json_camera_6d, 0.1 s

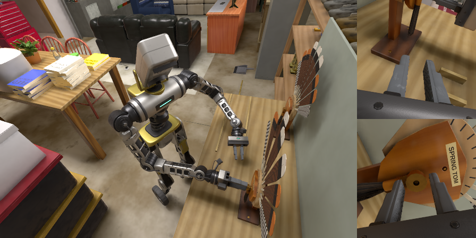R 305 313 810, 93 19 -32, -12 -67 -74, 36. L 341 218 978, -6 91 -41, -99 0 15, 22. Base. Camera 1015, -10 -70 -71
{"right": {"position": [0.305, 0.313, 0.810], "rotation": [0.357, -0.719, 0.596, -0.116, -0.668, -0.735], "gripper": 0.036}, "left": {"position": [0.341, 0.218, 0.978], "rotation": [-0.133, -0.410, -0.902, -0.989, -0.002, 0.147], "gripper": 0.022}, "base": [0.000, 0.000, 0.000]}

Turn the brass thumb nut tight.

{"right": {"position": [0.305, 0.313, 0.810], "rotation": [0.376, -0.361, 0.854, 0.040, -0.914, -0.404], "gripper": 0.036}, "left": {"position": [0.341, 0.218, 0.978], "rotation": [-0.132, -0.410, -0.902, -0.989, -0.002, 0.146], "gripper": 0.022}, "base": [0.000, 0.000, 0.000]}
